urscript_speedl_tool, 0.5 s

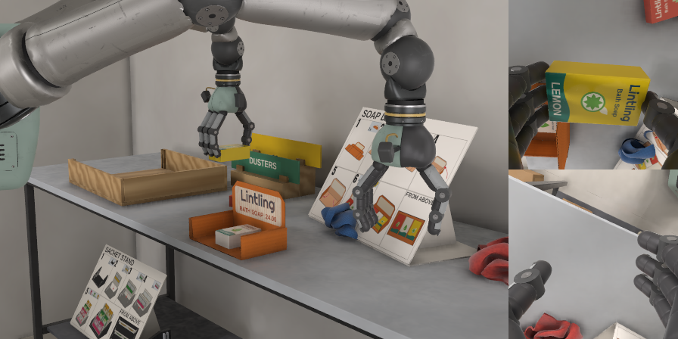R 218 280 1046, 0 100 -1, -92 0 40, 79, tips 0 -49 145, 23 48 147, 0 48 147, -23 47 147. L -62 275 1707, 0 100 0, 80 0 60, 81, tips 0 52 145, 23 -47 147, 0 -47 147, -23 -47 147. Base. Camera 453, 0 19 98, 100 0 0

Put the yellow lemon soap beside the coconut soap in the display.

speedl(in_tool([0.000, -0.001, 0.001, 0.00, 0.00, 0.00]), a=5) # right
rq_move(93) # right
set_thumb([0.000, 0.000, 0.000]) # right
set_index([0.000, 0.000, 0.000]) # right
set_middle([0.000, 0.000, 0.000]) # right
set_ring([0.000, 0.000, 0.000]) # right
speedl(in_tool([-0.175, -0.136, -0.002, 0.00, 0.00, 0.00]), a=5) # left
rq_move(122) # left
set_thumb([0.000, 0.000, 0.000]) # left
set_index([0.000, 0.000, 0.000]) # left
set_middle([0.000, 0.000, 0.000]) # left
set_ring([0.000, 0.000, 0.000]) # left
set_base([0.000, -0.001, -0.001])
